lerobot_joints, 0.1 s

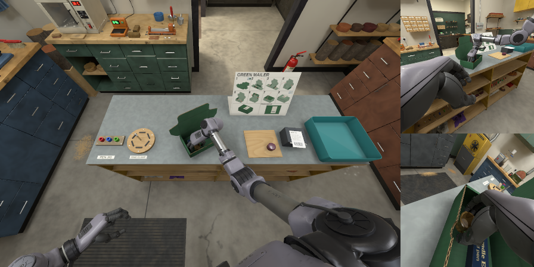R joints 24 1 70 40 -88 -82, 519 -161 25, 1 5 -100, 14 99 5, 56, tips 15 11 124, 24 82 125, 5 82 125, -11 40 66, -27 38 59. L joints -37 90 123 147 -29 -56, 289 271 204, -24 -55 -80, -75 63 -21, 32, tips 15 -23 124, 23 -70 125, 5 -70 125, -11 -40 66, -27 -37 59. Torso joints 604. Base. Camera 217 -29 838, 41 -21 -89, -46 -89 0
{"right_j1.pos": 23.6, "right_j2.pos": 0.6, "right_j3.pos": 70.4, "right_j4.pos": 40.0, "right_j5.pos": -88.2, "right_j6.pos": -81.6, "right_grip.pos": 58, "right_thumb_x.pos": 14.9, "right_thumb_y.pos": 11.2, "right_thumb_z.pos": 124.5, "right_index_x.pos": 23.6, "right_index_y.pos": 81.7, "right_index_z.pos": 125.4, "right_middle_x.pos": 5.0, "right_middle_y.pos": 82.4, "right_middle_z.pos": 125.2, "right_ring_x.pos": -11.3, "right_ring_y.pos": 39.8, "right_ring_z.pos": 65.6, "right_little_x.pos": -27.0, "right_little_y.pos": 37.6, "right_little_z.pos": 59.2, "left_j1.pos": -36.7, "left_j2.pos": 89.8, "left_j3.pos": 123.1, "left_j4.pos": 147.4, "left_j5.pos": -28.8, "left_j6.pos": -56.2, "left_grip.pos": 33, "left_thumb_x.pos": 14.7, "left_thumb_y.pos": -23.3, "left_thumb_z.pos": 124.3, "left_index_x.pos": 22.6, "left_index_y.pos": -70.2, "left_index_z.pos": 125.2, "left_middle_x.pos": 5.0, "left_middle_y.pos": -70.4, "left_middle_z.pos": 125.4, "left_ring_x.pos": -11.3, "left_ring_y.pos": -40.0, "left_ring_z.pos": 66.3, "left_little_x.pos": -27.0, "left_little_y.pos": -37.5, "left_little_z.pos": 59.0, "t1.pos": 604.2, "forward.pos": 0.0, "left.pos": 0.0, "turn_left.pos": 0.0}

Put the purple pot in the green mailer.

{"right_j1.pos": 23.5, "right_j2.pos": 0.6, "right_j3.pos": 71.1, "right_j4.pos": 40.0, "right_j5.pos": -88.7, "right_j6.pos": -81.2, "right_grip.pos": 58, "right_thumb_x.pos": 14.9, "right_thumb_y.pos": 11.6, "right_thumb_z.pos": 124.5, "right_index_x.pos": 23.7, "right_index_y.pos": 81.5, "right_index_z.pos": 125.4, "right_middle_x.pos": 5.0, "right_middle_y.pos": 81.9, "right_middle_z.pos": 125.1, "right_ring_x.pos": -11.3, "right_ring_y.pos": 39.7, "right_ring_z.pos": 65.8, "right_little_x.pos": -27.3, "right_little_y.pos": 37.3, "right_little_z.pos": 58.6, "left_j1.pos": -36.7, "left_j2.pos": 89.7, "left_j3.pos": 123.1, "left_j4.pos": 147.3, "left_j5.pos": -28.8, "left_j6.pos": -56.2, "left_grip.pos": 34, "left_thumb_x.pos": 14.8, "left_thumb_y.pos": -23.6, "left_thumb_z.pos": 124.4, "left_index_x.pos": 22.3, "left_index_y.pos": -69.4, "left_index_z.pos": 125.2, "left_middle_x.pos": 5.0, "left_middle_y.pos": -70.2, "left_middle_z.pos": 125.4, "left_ring_x.pos": -11.3, "left_ring_y.pos": -40.0, "left_ring_z.pos": 66.2, "left_little_x.pos": -27.0, "left_little_y.pos": -37.6, "left_little_z.pos": 58.4, "t1.pos": 604.3, "forward.pos": 0.0, "left.pos": 0.0, "turn_left.pos": 0.0}
